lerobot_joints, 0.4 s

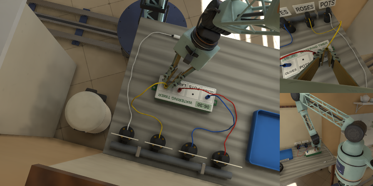R joints 58 64 143 36 -50 33, 168 -514 74, -25 -44 -86, -86 50 0, 13. Torso joints 354. Base. Camera 114 -778 1036, -5 19 -98, 97 25 0
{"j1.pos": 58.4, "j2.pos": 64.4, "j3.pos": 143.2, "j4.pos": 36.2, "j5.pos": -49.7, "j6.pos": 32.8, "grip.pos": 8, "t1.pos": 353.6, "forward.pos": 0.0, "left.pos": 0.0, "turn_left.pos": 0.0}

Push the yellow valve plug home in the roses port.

{"j1.pos": 58.8, "j2.pos": 63.8, "j3.pos": 143.1, "j4.pos": 35.9, "j5.pos": -48.3, "j6.pos": 32.1, "grip.pos": 13, "t1.pos": 353.8, "forward.pos": -0.1, "left.pos": 0.0, "turn_left.pos": 0.0}
